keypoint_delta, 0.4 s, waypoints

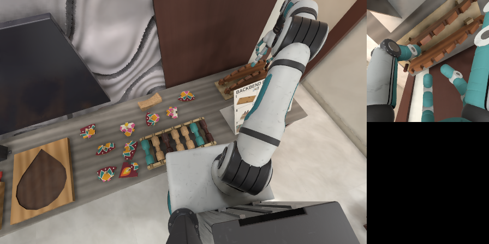R 451 662 723, 0 100 -1, -39 1 92, 47, tips 0 -31 147, 110 -36 132, 18 26 146, -18 25 146, -110 -36 132. Base. Camera 940, 0 90 43, 100 0 0

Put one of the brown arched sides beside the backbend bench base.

R501589500497501505501501497t500500499i504499496m500500500r500500500l496499496 B500500500
